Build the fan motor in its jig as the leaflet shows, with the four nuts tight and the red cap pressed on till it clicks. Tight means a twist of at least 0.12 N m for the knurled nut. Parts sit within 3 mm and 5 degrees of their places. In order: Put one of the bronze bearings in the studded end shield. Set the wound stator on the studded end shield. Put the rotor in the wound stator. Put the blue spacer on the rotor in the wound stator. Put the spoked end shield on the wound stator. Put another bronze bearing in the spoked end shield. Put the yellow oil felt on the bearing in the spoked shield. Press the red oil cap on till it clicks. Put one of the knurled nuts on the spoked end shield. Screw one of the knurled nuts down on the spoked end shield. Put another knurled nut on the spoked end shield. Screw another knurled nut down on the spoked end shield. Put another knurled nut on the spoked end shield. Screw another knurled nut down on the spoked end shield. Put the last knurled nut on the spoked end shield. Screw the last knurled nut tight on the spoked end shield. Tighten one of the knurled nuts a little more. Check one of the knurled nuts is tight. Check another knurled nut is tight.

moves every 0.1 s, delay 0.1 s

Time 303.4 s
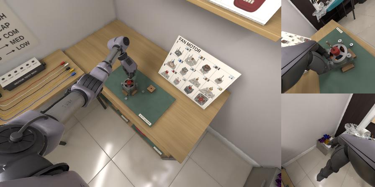C563 R609646216512594532594500465096t515488623i526605624m505606625r484606622l460602603e531653168 L482682375500600500424500565000t515465624i521443625m505456569r489460561l473462556e447620317 E543563

L498497498t500499500m500500502
L498495498
L499494499i500501500r500500501l500500501
L500495500t500498500
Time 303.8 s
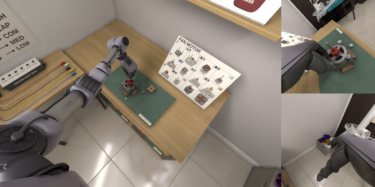C563 R609646216512594532594500465096t515488623i526605624m505606625r484606622l460602603e531653168 L482681374500600500424500565002t515466625i521442626m505457571r489460563l473462557e445621316 E543563

Lt500501500i500499500m500500499r500500499l500500499
Lt500503500i500497500m500500501r500500501l500501500
L499500500t500506500i501494500l500500501
Lt500505500i500494500m500500502r500500502l500500502
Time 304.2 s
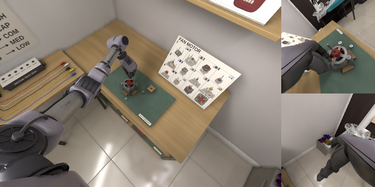C563 R609646216512594532594500465096t515488623i526605624m505606625r484606622l460602603e531653168 L482680374500600500424500565003t515467625i522441626m505457572r489460564l473462557e445621316 E543563

Lm500500502
Lr500500501
hold
hold
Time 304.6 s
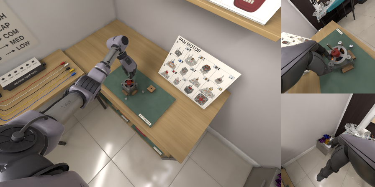C563 R609646216512594532594500465096t515488623i526605624m505606625r484606622l460602603e531653168 L482680374500600500424500565010t515471625i522436626m505457574r489460566l473462559e445621316 E543563

hold
L501500501500497500500
L503500502500480500500
L503500503500462500500
L501500501500455500500
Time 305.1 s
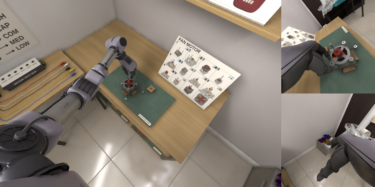C563 R609646216512594532594500465096t515488623i526605624m505606625r484606622l460602603e531653168 L483680375499600500408499540010t515471625i522435626m505457574r489460566l473462559e436626312 E543563

L500500500500453499500
L500500500501453499500
L500500500501455499500
L500503499501472498500
